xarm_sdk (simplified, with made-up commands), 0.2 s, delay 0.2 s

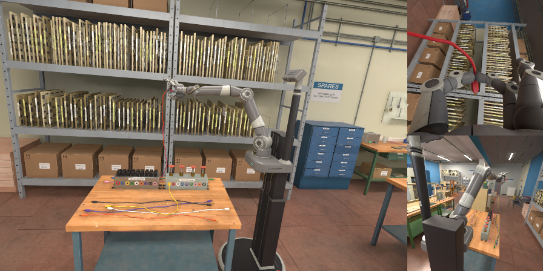R 798 -348 804, 73 -67 -10, 7 -6 100, 0, tips 0 -13 159, 30 95 177, 0 9 161, -30 94 177. Base. Camera 830 1588 925, -18 -95 -24, -98 16 8
arm.set_servo_cartesian([798.1, -348.3, 803.5, 95.5, 0.3, 47.5])
arm.set_gripper_position(0)
arm.move_thumb(0.0, -12.7, 158.8)
arm.move_index(30.3, 94.7, 176.6)
arm.move_middle(0.0, 9.1, 161.3)
arm.move_ring(-30.3, 94.4, 176.7)
base.move(0.0, 0.0, 0.0)

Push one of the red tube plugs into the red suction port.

arm.set_servo_cartesian([798.3, -347.3, 838.5, 95.1, 0.0, 48.0])
arm.move_thumb(0.0, 2.6, 148.4)
arm.move_index(30.3, 94.6, 176.7)
arm.move_middle(0.0, -15.4, 143.9)
arm.move_ring(-30.3, 94.4, 176.8)
